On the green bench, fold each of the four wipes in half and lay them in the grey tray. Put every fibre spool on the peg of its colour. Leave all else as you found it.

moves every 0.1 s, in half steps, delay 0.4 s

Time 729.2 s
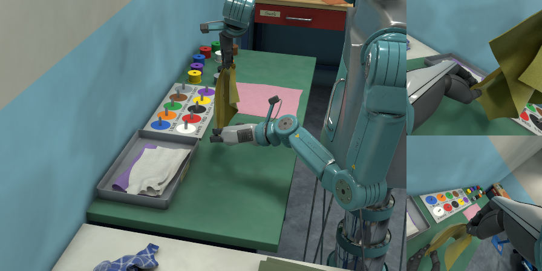C529 R521654628503600505492495600000t514537624i521543623m504548625e552582660 L518702616457542580588500547000t517459622i521445625m505445624e593685525

R500502500500498500500 L498498495496502500500
R500502500502494501500 L497496492496502500500
R498504499502492501500 L496496489494504499500
R499504497500490500500 L496496485491504500500
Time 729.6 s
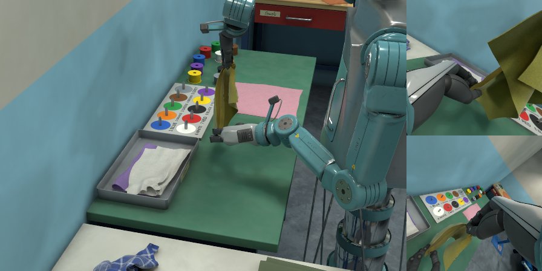C529 R521654628503600505492495600000t514537624i521543623m504548625e552582660 L518702616457542580588500547000t517459622i521445625m505445624e593685525

R499506497500490500500 L495494482491504500500
R500506500502488501500 L495492482489506499500
R500506500501486503500 L492492479488506501500
R499508497501484503500 L491492476487506500500
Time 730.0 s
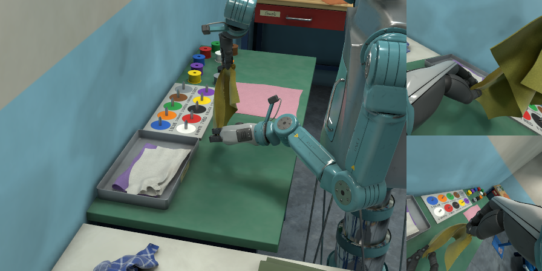C529 R521654628502600506488495599000t514537624i521543623m504548625e552582660 L517702614459545579589501546000t517459622i521445625m505445624e592685524

R499508497502484501500 L492492474485506499500
R499510497502484501500 L494488475485508499500
R499510497499482502500e504494502 L492490474484508501500
R499510497499482502500 L492490474484508501500e472494471
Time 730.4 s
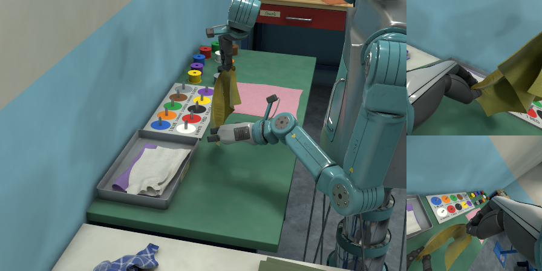C529 R521656627501600506479494598000t514537624i521543623m504548625e552582660 L516700610461551577591505542000t517459622i521445625m505445624e590685520

R499508497502482501500 L491490476484508501500e469492472
R499510497502482501500 L492490474485508499500
R499512497501482503500 L492490474485508499500
R499512497501482503500 L493490477485508499500
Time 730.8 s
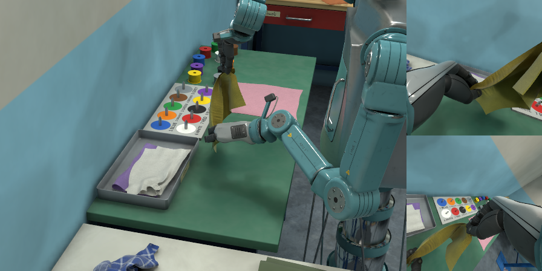C529 R521658627499600507467493594000t514537624i521543623m504548625e552582660 L515699605465560572593510536000t517459622i521445625m505445624e586684514

R498512495502482501500 L493490477484508501500
R498512495502484501500 L491492476482508500500
R498512495499482502500 L491490476485508499500
R499512497499482502500 L491490476485508499500
